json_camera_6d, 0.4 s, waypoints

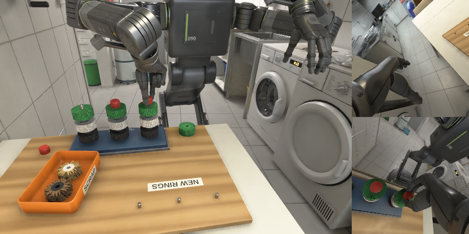R -84 -58 607, -1 87 49, 8 -49 87, 20, tips 14 27 124, 24 62 126, 6 62 125, -10 43 56, -22 41 51. L 370 -161 615, -1 87 50, -20 -49 85, 96, tips 15 12 123, 21 -106 124, 4 -106 125, -13 -107 122, -28 -104 102. Base. Camera 421, 1 -87 -49
{"right": {"position": [-0.084, -0.058, 0.607], "rotation": [-0.997, -0.049, 0.061, 0.077, -0.489, 0.869], "gripper": 0.020, "thumb": [0.014, 0.027, 0.124], "index": [0.024, 0.062, 0.126], "middle": [0.006, 0.062, 0.125], "ring": [-0.010, 0.043, 0.056], "little": [-0.022, 0.041, 0.051]}, "left": {"position": [0.370, -0.161, 0.615], "rotation": [-0.979, 0.095, -0.180, -0.203, -0.487, 0.850], "gripper": 0.096, "thumb": [0.015, 0.012, 0.123], "index": [0.021, -0.106, 0.124], "middle": [0.004, -0.106, 0.125], "ring": [-0.013, -0.107, 0.122], "little": [-0.028, -0.104, 0.102]}, "base": [0.000, 0.000, 0.000]}

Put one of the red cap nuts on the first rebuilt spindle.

{"right": {"position": [-0.083, -0.057, 0.608], "rotation": [-0.709, -0.353, 0.611, 0.705, -0.343, 0.620], "gripper": 0.005, "thumb": [0.016, 0.043, 0.120], "index": [0.022, 0.054, 0.123], "middle": [0.005, 0.056, 0.123], "ring": [-0.010, 0.043, 0.055], "little": [-0.021, 0.041, 0.051]}, "left": {"position": [0.370, -0.161, 0.615], "rotation": [-0.979, 0.095, -0.180, -0.203, -0.487, 0.850], "gripper": 0.096, "thumb": [0.015, 0.012, 0.123], "index": [0.021, -0.106, 0.124], "middle": [0.004, -0.106, 0.125], "ring": [-0.013, -0.107, 0.122], "little": [-0.028, -0.104, 0.102]}, "base": [0.000, 0.000, 0.000]}
